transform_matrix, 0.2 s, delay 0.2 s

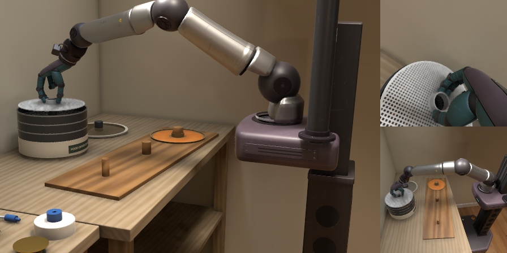R 787 -5 1035, 0 0 -100, 100 -5 0, 31, tips 15 22 124, 24 67 125, 6 68 125, -10 43 56, -22 41 51. Base. Camera -122 1390 1344, 29 -93 -24, -95 -31 2
matrix: 0.045 0.999 0.000 0.787 0.999 -0.045 -0.003 -0.005 -0.003 0.000 -1.000 1.035; gripper: 0.031; thumb: 0.015 0.022 0.124; index: 0.024 0.067 0.125; middle: 0.006 0.068 0.125; ring: -0.010 0.043 0.056; little: -0.022 0.041 0.051
base: 0.000 0.000 0.000

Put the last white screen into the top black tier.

matrix: 0.047 0.999 0.000 0.787 0.999 -0.047 -0.004 -0.005 -0.004 0.000 -1.000 1.005; gripper: 0.016; thumb: 0.017 0.043 0.119; index: 0.022 0.057 0.123; middle: 0.006 0.057 0.122; ring: -0.010 0.043 0.055; little: -0.021 0.041 0.051
